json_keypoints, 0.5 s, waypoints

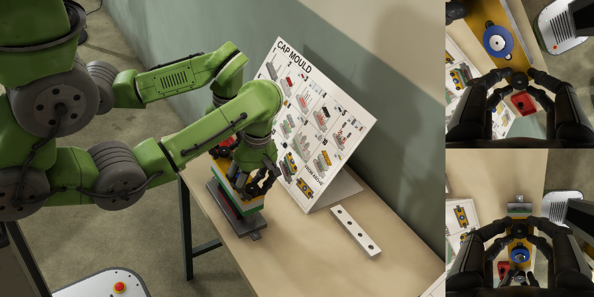R 444 -198 142, 0 0 -100, -100 1 0, 23, tips 18 -20 146, 18 19 146, -18 20 146, -18 -19 146. L 450 -57 142, 0 0 -100, -86 51 0, 24, tips 18 20 147, 18 -20 147, -18 -20 147, -18 20 147. Base. Camera 35 -767 920, 37 63 -68, 87 -48 2
{"right": {"points": [444.6, -197.4, 262.4, 465.8, -197.8, 142.4, 423.2, -197.3, 142.4], "thumb": [18.2, -19.6, 146.5], "index": [18.4, 19.0, 146.1], "middle": [-18.4, 19.7, 146.2], "ring": [-18.4, -18.9, 146.2]}, "left": {"points": [449.9, -56.8, 262.4, 431.3, -45.5, 142.4, 468.7, -67.9, 142.4], "thumb": [18.3, 19.8, 146.8], "index": [18.4, -19.8, 146.7], "middle": [-18.4, -19.7, 147.0], "ring": [-18.4, 19.8, 146.9]}, "base": [0.0, 0.0, 0.000]}

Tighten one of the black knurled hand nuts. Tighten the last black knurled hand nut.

{"right": {"points": [445.2, -198.0, 261.9, 456.9, -189.6, 141.8, 432.3, -206.7, 141.9], "thumb": [18.2, -12.5, 146.5], "index": [18.4, 12.8, 146.1], "middle": [-18.4, 13.5, 146.3], "ring": [-18.4, -12.7, 146.2]}, "left": {"points": [450.0, -57.1, 263.4, 438.2, -58.0, 143.4, 462.0, -56.1, 143.4], "thumb": [18.3, 8.3, 144.1], "index": [18.4, -7.0, 143.3], "middle": [-18.4, -5.4, 143.5], "ring": [-18.4, 6.4, 143.4]}, "base": [0.1, 0.4, 0.000]}
